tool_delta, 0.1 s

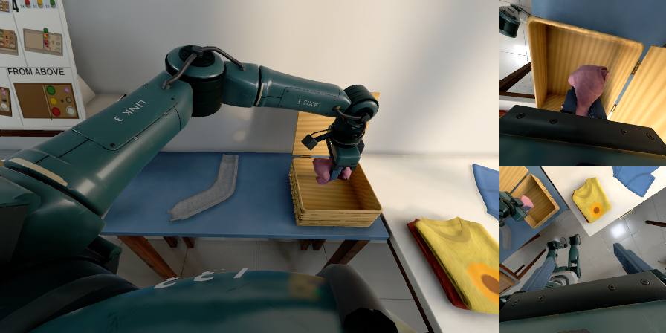R 417 18 115, 0 100 0, 92 0 -39, 110. L 226 405 373, 9 99 7, 5 -8 100, 18. Base. Head 23 46. Camera 531, 0 72 70, 100 0 0

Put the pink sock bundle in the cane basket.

R500500500 L498496545499498495497 B500500500 E499500
